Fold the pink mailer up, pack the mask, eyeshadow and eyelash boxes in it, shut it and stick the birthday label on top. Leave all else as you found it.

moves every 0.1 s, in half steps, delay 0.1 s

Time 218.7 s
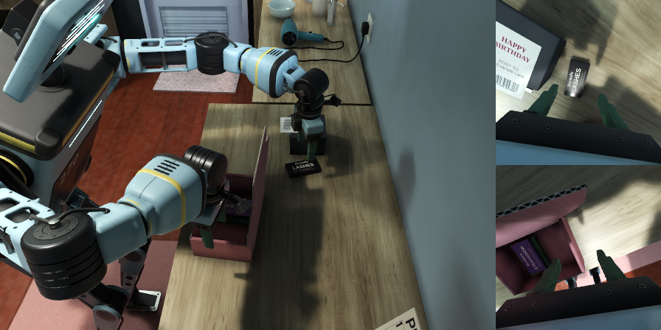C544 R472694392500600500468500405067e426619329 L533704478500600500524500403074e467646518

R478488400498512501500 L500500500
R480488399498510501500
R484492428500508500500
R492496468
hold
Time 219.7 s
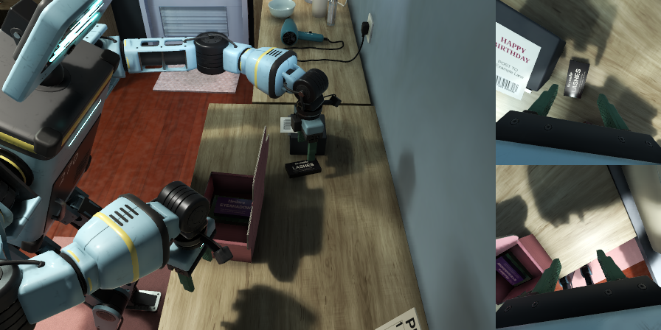C544 R467691368500600500459500409067e412622316 L533708478500600500524500403074e467649518

L498568505500498500500
L499552503
L499544498
L500530500
hold
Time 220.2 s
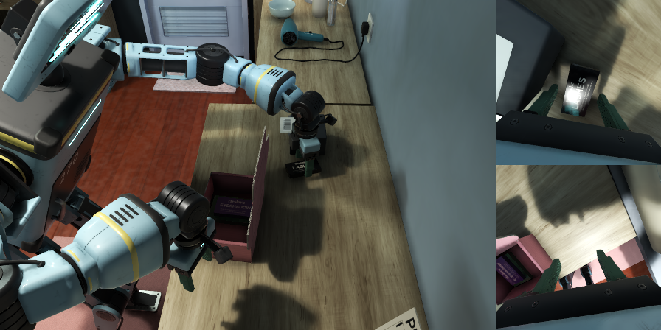C544 R467691369500600500459500409067e412622316 L533724479500600500525500403074e467656517

hold
L500498500500500500489
hold
hold
hold
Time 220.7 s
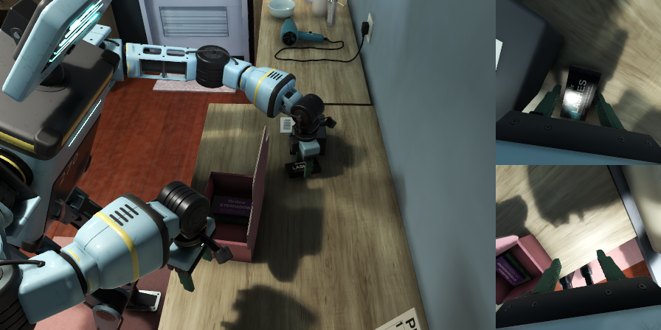C544 R467691369500600500459500409067e412622316 L533724479500600500525500403063e467656517

L500500500500500500472
hold
hold
hold
hold
hold
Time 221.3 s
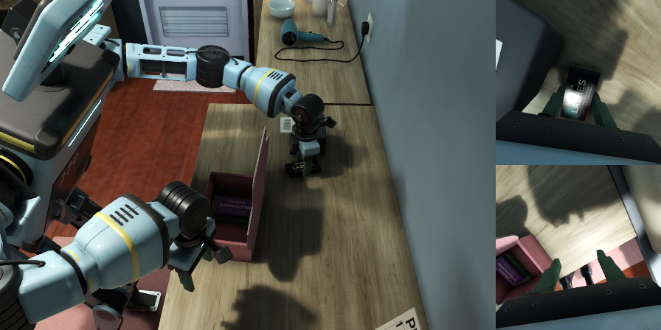C544 R467691369500600500459500409067e412622316 L533724479500600500525500403048e467656517

L500458500
L496416502
L484406508
R500500500 L466422511501502502500
L446440521501504502500e482464572
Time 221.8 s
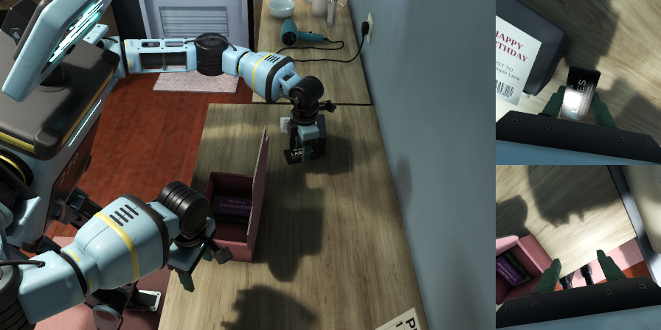C544 R467691369500600500459500409067e412622316 L530709480501600500525500403048e467650522

L427454527500506500500
L415462530498508501500
L413466527499508503500
L416472514501506502500
L420478497501506502500
